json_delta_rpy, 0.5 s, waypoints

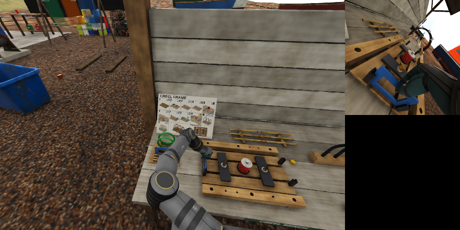R 502 44 106, 0 -4 -100, -3 -100 4, 0, tips 13 34 105, 13 47 105, 6 38 53. Base. Camera 24 171 816, 75 10 -65, 13 -99 0

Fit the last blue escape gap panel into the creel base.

{"arm": {"position": {"x": -1.9, "y": 4.6, "z": 27.7}, "rotation": {"roll": -0.4, "pitch": -0.1, "yaw": 0.0}, "grip": 0.07, "thumb": {"thumb_x": -0.2, "thumb_y": -7.8, "thumb_z": 0.0}, "index": {"index_x": -1.0, "index_y": 6.4, "index_z": 0.0}, "middle": {"middle_x": 0.0, "middle_y": -1.5, "middle_z": 4.5}}, "base": {"forward": 0.1, "left": -0.1, "turn_left": 0.0}}
